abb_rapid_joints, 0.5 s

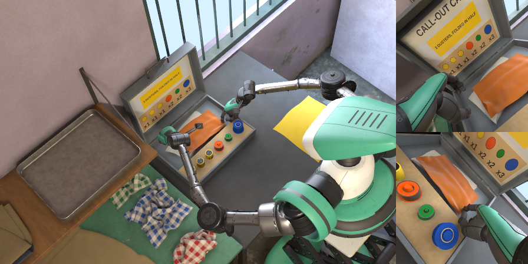R joints 81 25 -86 66 -109 58 -153, 616 -79 32, -27 0 -96, 91 32 -26, 0, tips 32 78 95, 28 110 121, 6 41 64, -10 37 58, -22 38 54. L joints 70 38 -59 72 51 -54 24, 698 213 116, 9 -6 -99, -99 14 -9, 40, tips 15 -19 124, 23 -74 126, 6 -74 125, -10 -40 66, -21 -39 60. Torso joints 218. Base. Camera -223 750 1751, 45 -33 -83, -70 -71 -10
T_ROB_R: MoveAbsJ [80.8,25.1,-86.2,66.1,-108.9,57.7,-153.2], vmax, fine, tool0;
T_ROB_R: g_MoveTo 0.0;
T_ROB_R: Set_thumb [32.4,78.0,94.6];
T_ROB_R: Set_index [28.3,109.8,121.4];
T_ROB_R: Set_middle [5.7,40.5,64.1];
T_ROB_R: Set_ring [-10.1,37.3,58.4];
T_ROB_R: Set_little [-22.2,37.6,54.3];
T_ROB_L: MoveAbsJ [70.0,38.0,-59.0,72.5,51.2,-53.7,24.2], vmax, fine, tool0;
T_ROB_L: g_MoveTo 39.9;
T_ROB_L: Set_thumb [14.9,-19.3,124.1];
T_ROB_L: Set_index [23.4,-74.0,125.8];
T_ROB_L: Set_middle [6.1,-74.2,125.2];
T_ROB_L: Set_ring [-9.7,-40.4,66.3];
T_ROB_L: Set_little [-20.7,-39.1,59.7];
Set_torso [218.2];
Set_base [0.0,0.0,0.0];

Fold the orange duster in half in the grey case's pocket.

T_ROB_R: MoveAbsJ [80.8,25.3,-86.5,66.6,-108.8,58.5,-152.9], vmax, fine, tool0;
T_ROB_R: Set_thumb [32.3,78.0,94.5];
T_ROB_R: Set_index [27.9,104.6,123.2];
T_ROB_R: Set_middle [5.7,39.7,64.2];
T_ROB_R: Set_ring [-10.2,37.3,59.2];
T_ROB_R: Set_little [-21.9,37.7,54.2];
T_ROB_L: MoveAbsJ [70.1,37.9,-59.0,72.4,51.3,-53.7,24.2], vmax, fine, tool0;
T_ROB_L: g_MoveTo 39.3;
T_ROB_L: Set_thumb [15.0,-19.1,124.1];
T_ROB_L: Set_ring [-9.8,-40.5,66.6];
T_ROB_L: Set_little [-20.9,-39.2,59.2];
Set_base [-0.1,0.0,0.0];
